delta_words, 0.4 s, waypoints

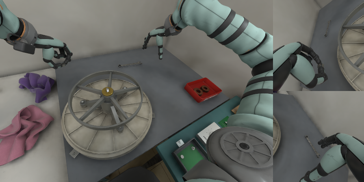R 94 228 430, 1 100 0, -63 1 78, 81, tips 13 -11 103, 20 89 104, 6 89 105. L -227 244 306, -1 100 0, -35 0 -94, 3, tips 15 -27 90, 17 -48 92, 5 -38 53. Base. Head -30 38. Camera 435, 8 75 65, 99 -11 0

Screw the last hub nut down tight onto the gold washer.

R right 0t500500500i500500500m500500500 L right 84 down 6 near 36 ccw 31 close 3t501491496i501508496m500500500 B500500500 E499500
